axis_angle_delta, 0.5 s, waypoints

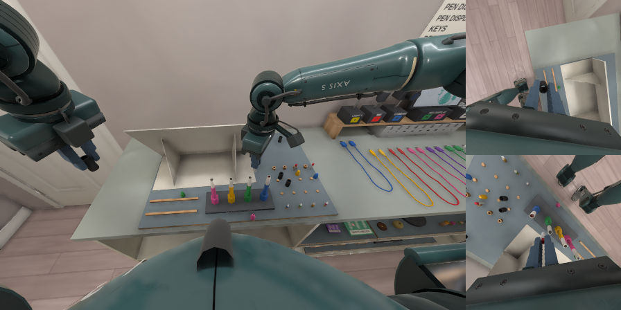R 404 -96 219, 1 -1 -100, -84 55 -1, 7. L 344 271 328, 11 24 -97, 91 -42 0, 16. Base. Head -4 46. Camera 110 -6 556, 70 -5 -71, -8 -100 0

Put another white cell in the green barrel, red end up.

right position: -1.0 1.4 -0.5; rotation: 0.17 0.15 0.97 3.1; gripper: 0.4
left position: 0.0 0.0 0.0; gripper: 0.0
base: 0.0 0.0 0.0
head: 0.1 0.0
